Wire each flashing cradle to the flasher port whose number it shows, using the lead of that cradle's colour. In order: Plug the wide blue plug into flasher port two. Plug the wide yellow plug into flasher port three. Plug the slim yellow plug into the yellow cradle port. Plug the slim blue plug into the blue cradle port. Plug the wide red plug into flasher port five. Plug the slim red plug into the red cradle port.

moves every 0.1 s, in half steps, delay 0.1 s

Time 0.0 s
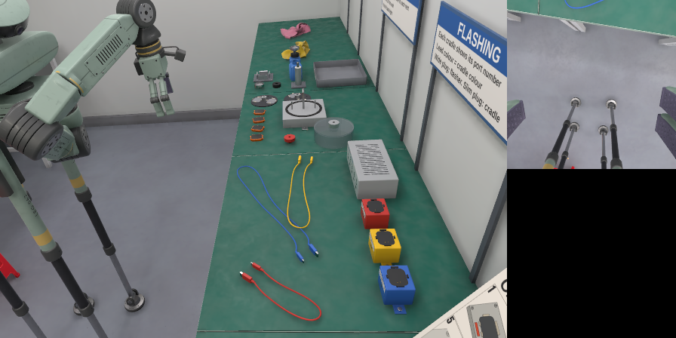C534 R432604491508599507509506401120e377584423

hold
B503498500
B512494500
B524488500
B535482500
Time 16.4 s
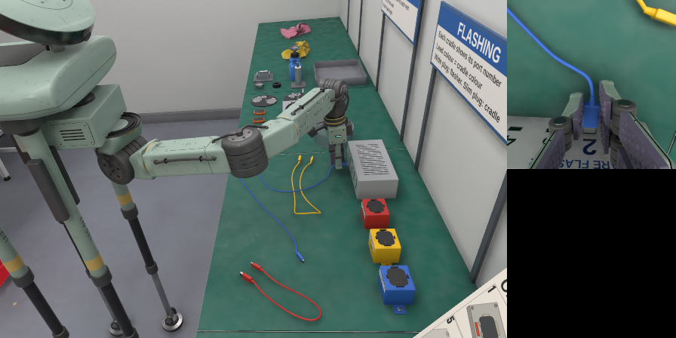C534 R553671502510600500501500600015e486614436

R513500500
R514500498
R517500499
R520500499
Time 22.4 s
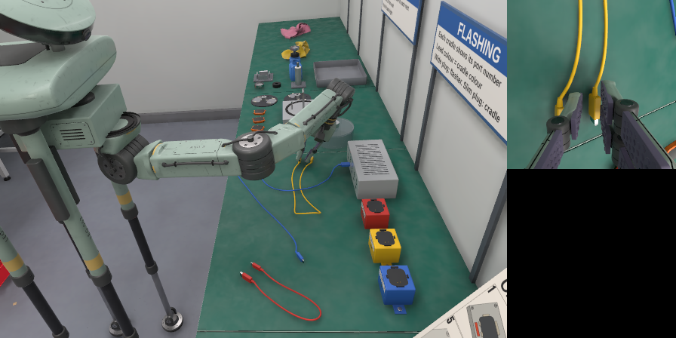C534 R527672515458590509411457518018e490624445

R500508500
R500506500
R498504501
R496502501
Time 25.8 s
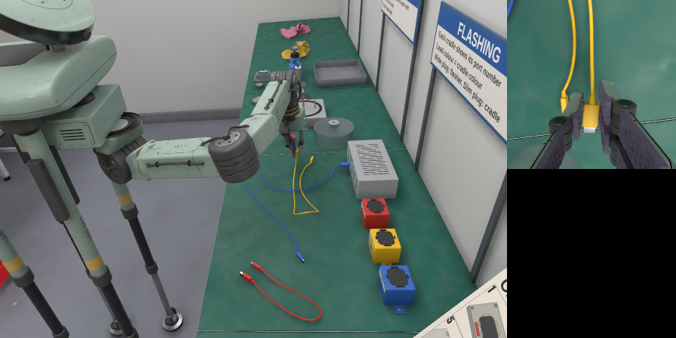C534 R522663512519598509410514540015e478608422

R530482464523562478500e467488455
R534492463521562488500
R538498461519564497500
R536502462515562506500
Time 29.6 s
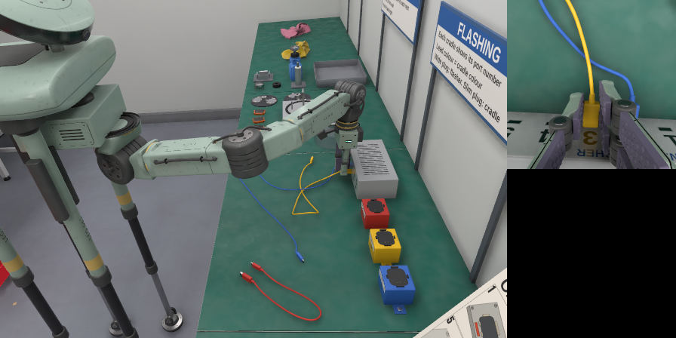C534 R555671492498600500501500600015e486615436

R508500501
R504500502
R498500501
R497498503
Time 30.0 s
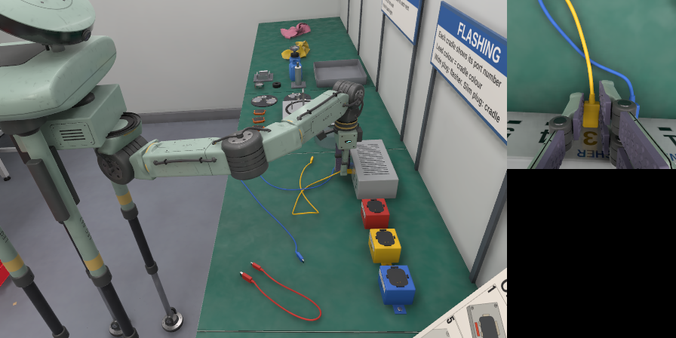C534 R555671492500600500501500600015e486615434

hold
hold
R500500500500500500500
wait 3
R498500501500500500510
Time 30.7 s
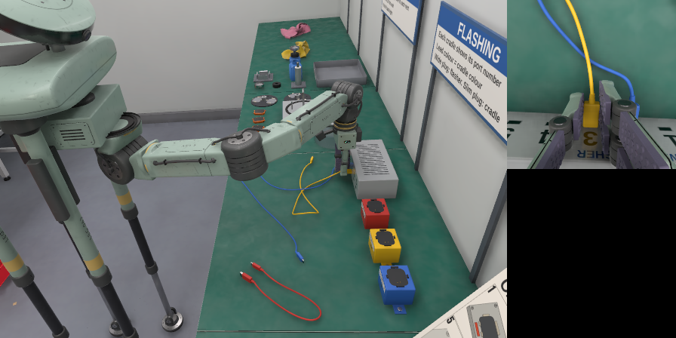C534 R555671492500600500501500600015e485615434

hold
hold
hold
R499496498
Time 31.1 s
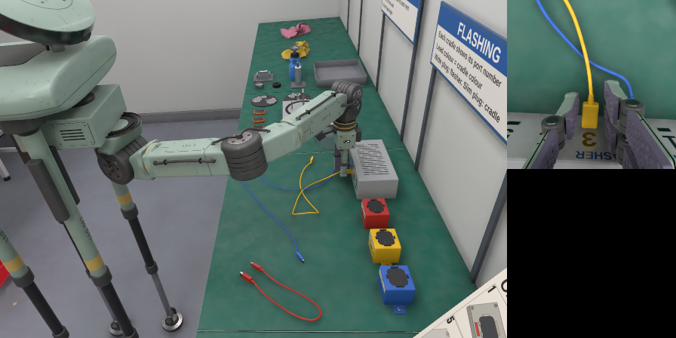C534 R554671492500600500501500600025e485615434

R497490500
R493482501
R487472500
R486470502502498499500
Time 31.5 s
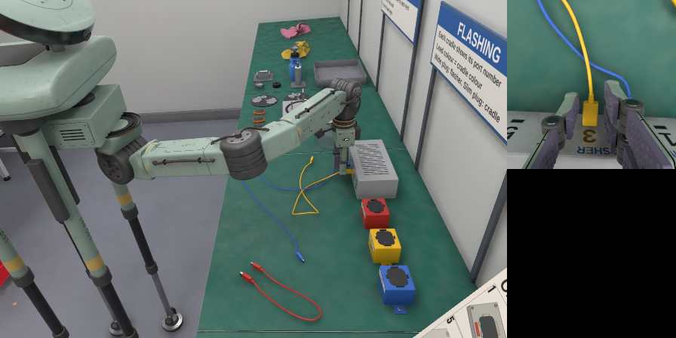C534 R553667492500600500501500600025e485613433

R487478506500492494500
R488488510500486487500
R484486518500476479500
R478484526501464473510e476480462
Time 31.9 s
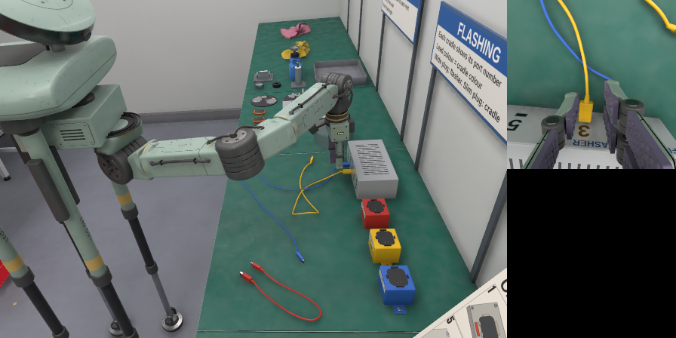C534 R550663494510600501491500600025e482611428

R471484534500454469500
R468488540498448470500
R466492544495442475500
R468496545491440486500
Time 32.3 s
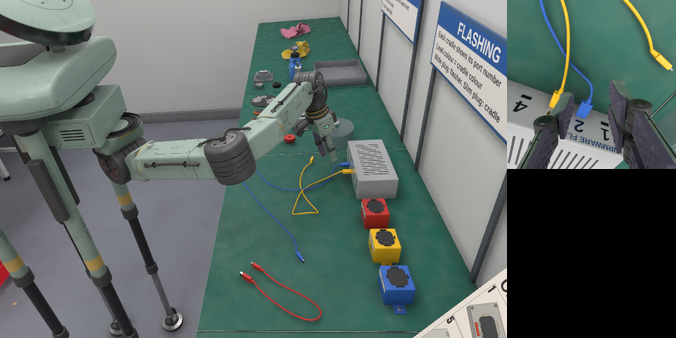C534 R543660502529595507456507589035e478609421

R469498547487438497500e507494515
R472496547485440510500
R473492546483440520500
R477492541482444525500
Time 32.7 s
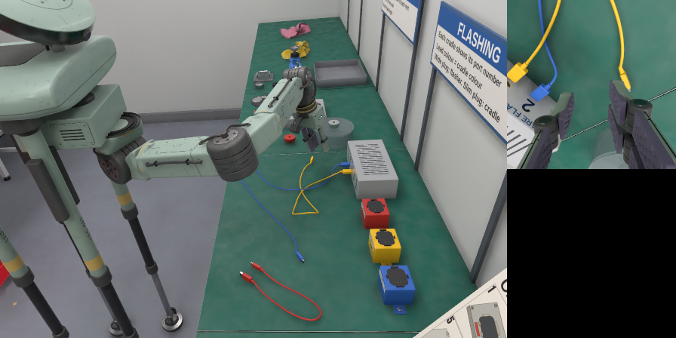C534 R537659512521597508421512560035e481608428

R481492537483452527500
R485492528485464526500
R490496519490476519500
R496498511493486511500
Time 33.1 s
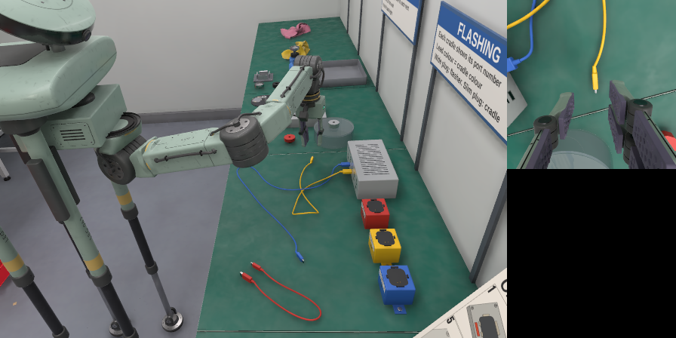C534 R534658518502600501406501534035e486609441

R498500504
hold
R500500500500500500500
hold
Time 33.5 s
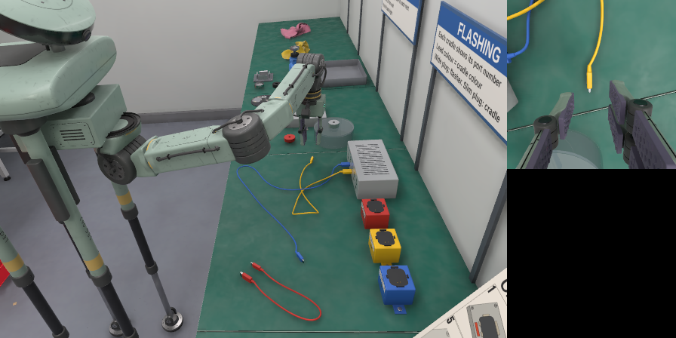C534 R534658519500600500405500532035e487609443

R500500500
R500506497501500504479e500498500
R504518492506500516500
R508534485509500529500
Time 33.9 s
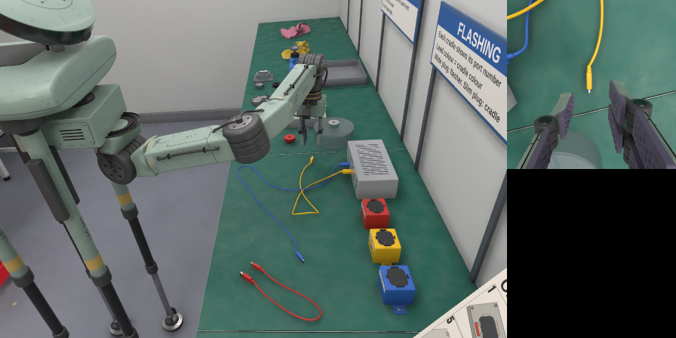C534 R534659518495600502405495532031e487610443

R512550480515498542500
R512552480516498547500
R509546482513498541500
R505536488507498528500
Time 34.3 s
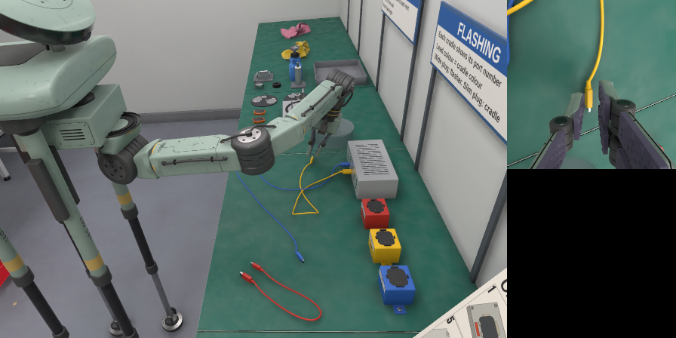C534 R536669514465593511412463529014e490623448

R502524493503500513500
R502516499
R502510499
R500508500
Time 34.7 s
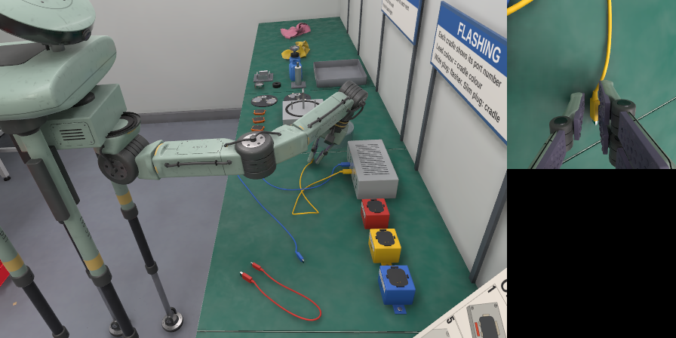C534 R536673513459590513414457528014e491626450

R500508500e499494498
R500506500e499494498
R498504501
R496504501500498500500
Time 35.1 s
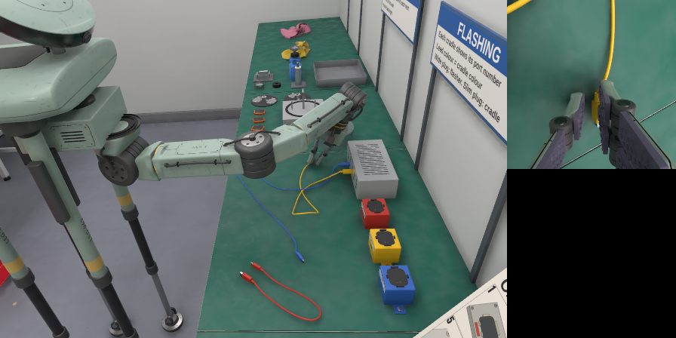C534 R536674513459591513414458528014e491625449

R490504503500496500500
R485504504498494494500
R484506506495494481500
R482508507491492471500
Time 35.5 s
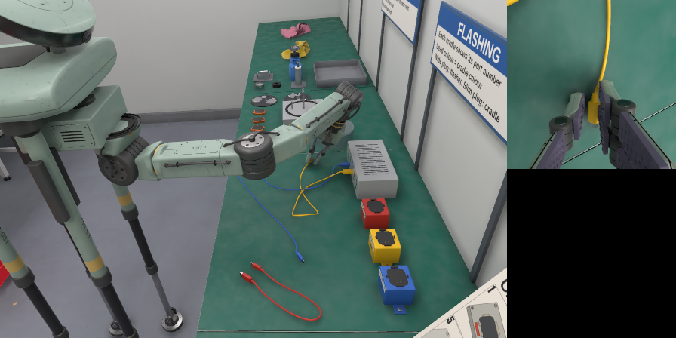C534 R534674514464593510411463525014e490624446

R482506507491494468500
R484502506491496468500
R485500504492498465500
R490502503492500465500e489468475
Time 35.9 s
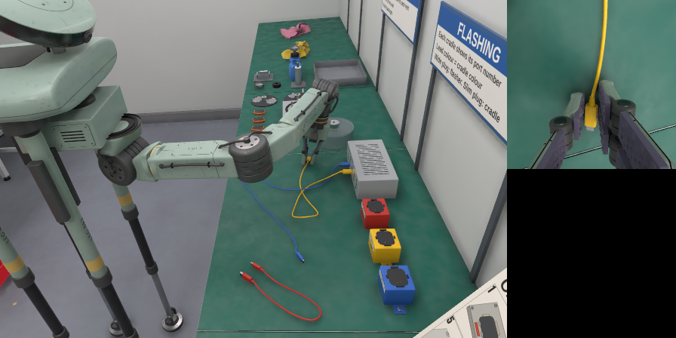C534 R530675516488599503404487524014e488620439

R494502502495500475500
R496502501498500488495
hold
R500502500499500498495
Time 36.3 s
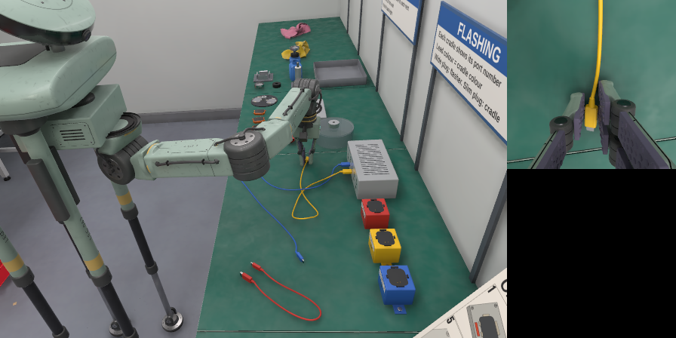C534 R529676516500600500403500524012e486617436

hold
hold
R500502500
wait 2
R500500500498500501490
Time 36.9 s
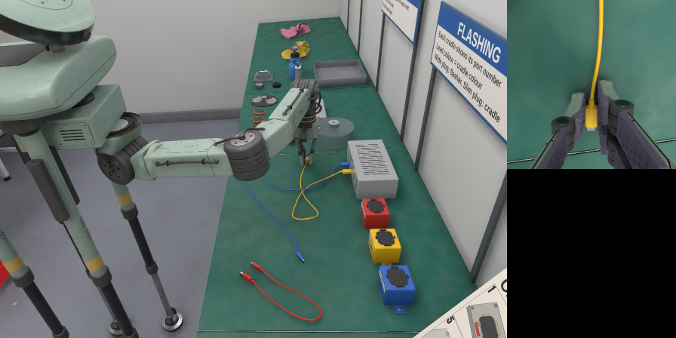C534 R529676516500600500403500524012e487617436

R500498500
R500492500
R500484500
R500474500
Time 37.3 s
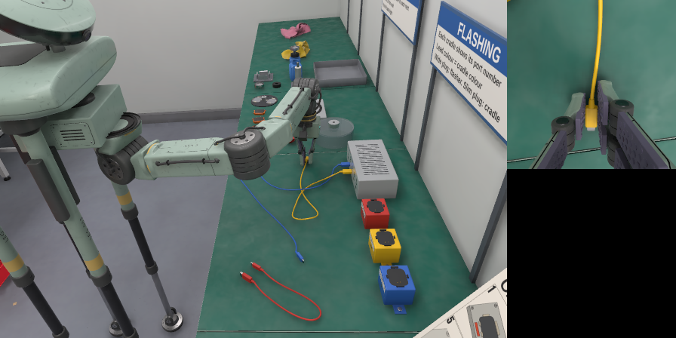C534 R529674516500600499403500524011e487616437

R500470497502500499500
R501474489503504495500
R499480474507510489500
R500478453510518481500e467484429
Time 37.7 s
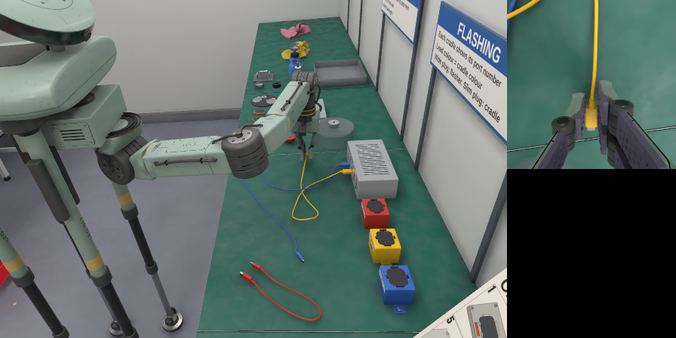C534 R529669513504600502404504527011e485614432

R502474433512526471500e449480405
R502470409516538463500e428482383
R502472397516544460500e416486385
R504480390515548464500e413492396
